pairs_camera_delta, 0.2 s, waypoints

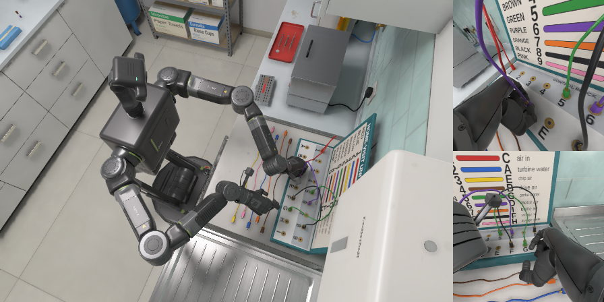R 181 189 1096, 50 -3 87, 70 61 -38, 14, tips 17 26 106, 18 67 108, 7 43 74, -10 40 67, -21 39 60. L 326 113 1204, 27 59 76, -76 62 -20, 2, tips 21 -34 106, 18 -57 108, 6 -45 62, -10 -43 56, -23 -42 51. Base. Camera 1222, -7 -43 -90

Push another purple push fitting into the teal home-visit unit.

R: position x=+1 y=+0 z=+0 rotation rx=+0.0 ry=-0.1 rz=+0.0 grip=-1 thumb thumb_x=+0 thumb_y=+0 thumb_z=+0 index index_x=+0 index_y=+0 index_z=+0 middle middle_x=+0 middle_y=+0 middle_z=+0 ring ring_x=+0 ring_y=+0 ring_z=+0 little little_x=+0 little_y=+0 little_z=+0 | L: position x=-1 y=+6 z=+12 rotation rx=+0.4 ry=-0.6 rz=+0.5 grip=-2 thumb thumb_x=+1 thumb_y=-26 thumb_z=-18 index index_x=+6 index_y=+24 index_z=-18 middle middle_x=+0 middle_y=-1 middle_z=+0 ring ring_x=+0 ring_y=+0 ring_z=+0 little little_x=+1 little_y=+0 little_z=-1 | base forward=+0 left=+0 turn_left=+0.0
